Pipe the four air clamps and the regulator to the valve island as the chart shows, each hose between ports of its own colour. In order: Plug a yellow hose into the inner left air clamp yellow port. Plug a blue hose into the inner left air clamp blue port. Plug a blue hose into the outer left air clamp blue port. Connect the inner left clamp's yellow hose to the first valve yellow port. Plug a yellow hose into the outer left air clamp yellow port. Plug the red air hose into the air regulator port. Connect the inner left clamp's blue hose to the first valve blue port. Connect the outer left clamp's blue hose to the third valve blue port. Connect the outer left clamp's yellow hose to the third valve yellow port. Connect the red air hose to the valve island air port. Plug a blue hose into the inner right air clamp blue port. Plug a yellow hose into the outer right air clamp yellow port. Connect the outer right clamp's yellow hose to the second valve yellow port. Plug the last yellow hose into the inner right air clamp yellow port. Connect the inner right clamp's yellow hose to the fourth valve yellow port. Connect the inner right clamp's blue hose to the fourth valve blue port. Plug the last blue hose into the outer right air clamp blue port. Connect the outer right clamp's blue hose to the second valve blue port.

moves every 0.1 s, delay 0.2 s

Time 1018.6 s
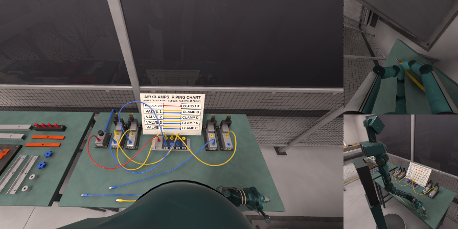C551 R614702274576564497436576506000t500501647i510506651m490506651e508650245 E513551

R488482533506507513500
R487479536507507516500
R485475540508507519500
R483473543508508521500
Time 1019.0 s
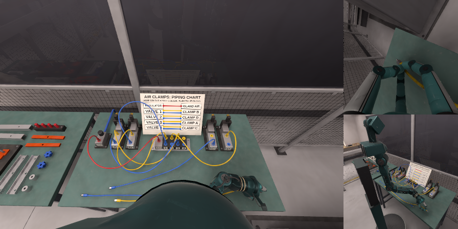C551 R609695287565576497426564519000t500501647i510506651m490506651e512650249 E513551

R482470545509508524500
R481469546510507526500
R481468546510506527500
R480469546509506527500
